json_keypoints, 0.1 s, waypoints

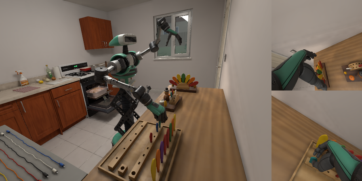R 401 -615 964, 4 17 -98, 97 -25 0, 15, tips 15 31 124, 24 61 126, 6 62 125, -10 41 66, -21 39 59. L 491 -40 1394, 0 0 -100, -100 0 0, 96, tips 15 12 123, 21 -106 124, 4 -106 125, -13 -107 122, -28 -104 102. Base. Camera 452 -1299 1402, -25 91 -33, 97 24 -8
{"right": {"points": [396.0, -635.6, 1082.6, 384.2, -610.9, 964.5, 418.3, -619.6, 964.5], "thumb": [15.5, 31.3, 124.3], "index": [23.7, 61.4, 125.6], "middle": [6.1, 61.7, 125.3], "ring": [-10.2, 40.7, 65.5], "little": [-21.3, 39.3, 59.2]}, "left": {"points": [490.8, -40.1, 1514.0, 432.5, -40.4, 1394.2, 548.5, -40.4, 1393.9], "thumb": [15.1, 12.0, 123.1], "index": [21.1, -105.7, 124.2], "middle": [4.0, -106.2, 125.3], "ring": [-12.5, -106.9, 121.6], "little": [-28.1, -104.4, 102.2]}, "base": [0.0, 0.0, 0.000]}

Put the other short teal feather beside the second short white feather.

{"right": {"points": [394.5, -634.7, 1075.3, 388.3, -611.8, 957.0, 411.5, -618.1, 957.0], "thumb": [15.0, 36.4, 124.3], "index": [23.7, 53.7, 125.6], "middle": [6.1, 55.0, 125.3], "ring": [-10.2, 40.7, 65.2], "little": [-21.6, 39.3, 58.2]}, "left": {"points": [490.7, -40.1, 1514.0, 432.5, -40.2, 1394.1, 548.5, -40.1, 1393.9]}, "base": [0.3, 0.8, 0.000]}
